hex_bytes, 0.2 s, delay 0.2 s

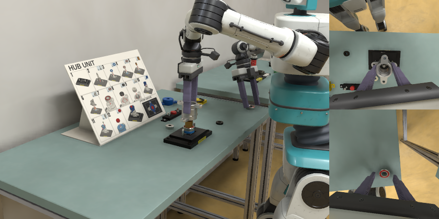R 402 506 1650, 22 93 -28, 79 0 62, 66. L 96 413 1290, 0 100 0, -37 0 -93, 54. Base. Camera 531, 1 31 95, 100 -2 0

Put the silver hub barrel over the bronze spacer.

8008008008008008007C77FF8068CE800800800A74800800800
